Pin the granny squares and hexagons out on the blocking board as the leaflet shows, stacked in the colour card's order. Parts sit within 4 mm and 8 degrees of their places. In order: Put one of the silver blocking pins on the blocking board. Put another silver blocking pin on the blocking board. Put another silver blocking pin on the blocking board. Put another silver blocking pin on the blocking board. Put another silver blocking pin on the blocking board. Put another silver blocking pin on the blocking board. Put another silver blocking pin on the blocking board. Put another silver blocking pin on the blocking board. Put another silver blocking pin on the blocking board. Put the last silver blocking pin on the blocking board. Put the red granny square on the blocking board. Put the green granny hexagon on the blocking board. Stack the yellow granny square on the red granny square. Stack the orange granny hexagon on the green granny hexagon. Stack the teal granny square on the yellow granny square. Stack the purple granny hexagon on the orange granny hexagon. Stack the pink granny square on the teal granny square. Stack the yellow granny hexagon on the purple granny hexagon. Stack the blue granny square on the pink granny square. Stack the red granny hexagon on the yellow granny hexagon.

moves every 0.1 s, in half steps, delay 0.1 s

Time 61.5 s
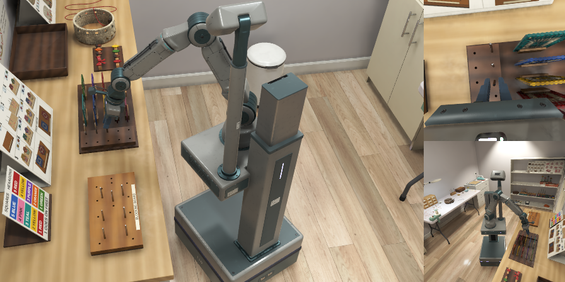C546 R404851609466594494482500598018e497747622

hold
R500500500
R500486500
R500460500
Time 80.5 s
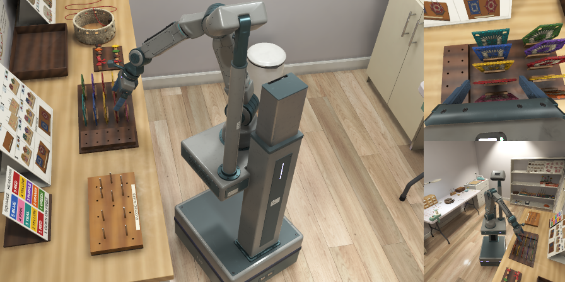C546 R410844638450586491482500598110e510742629

R502512499
R500506500498500501460
R500502500498500501460
R500500500500500500460
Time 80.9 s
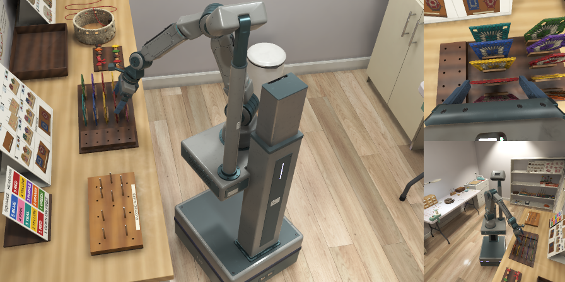C546 R410847639450586491482500598108e508743631

R500500500500500500490
R500496500500500500490
R500474500500500500490
R499446498503500500500
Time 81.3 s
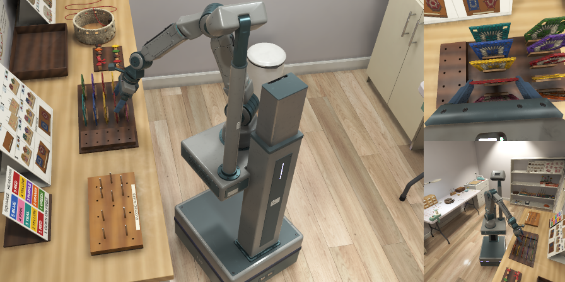C546 R410847639450586491482500598095e508743631

R501416492506494501500
R505400476514486502500
R508416441529470505500
R511446406543458507500
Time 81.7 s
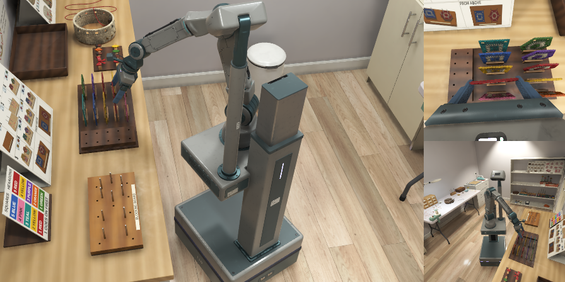C546 R411830636449586493477495597095e517740625

R514480386549452508500
R517498380550450510500
R518510378550448510500
R520512377550446510500
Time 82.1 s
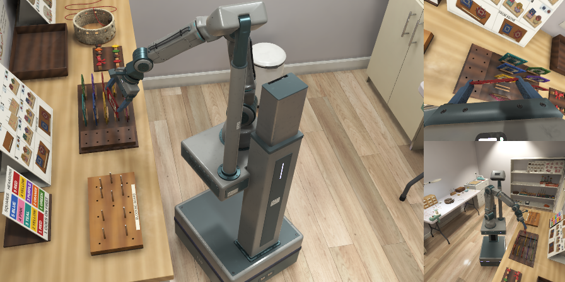C546 R414824613445583504448461576095e526738619

R520512377552446509500
R518512378552448509500
R518512381551448511500
R519512383551446511500
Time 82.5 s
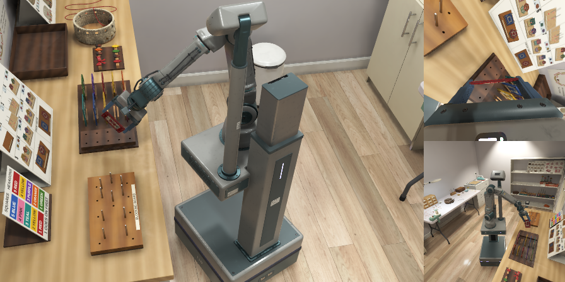C546 R418826586436576512430436531095e524738614

R521512381552446509500
R519512383552448509500
R517512384551448511500
R519512385551448511500
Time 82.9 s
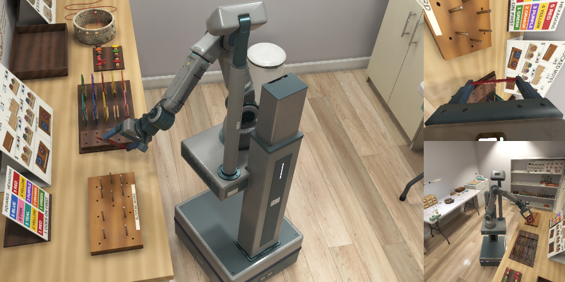C546 R423829560426566512433430475095e515741607

R520514387550448510500
R518512388550446510500e465524444
R517510390550446510500e469526443
R517510390552448509500e471530445
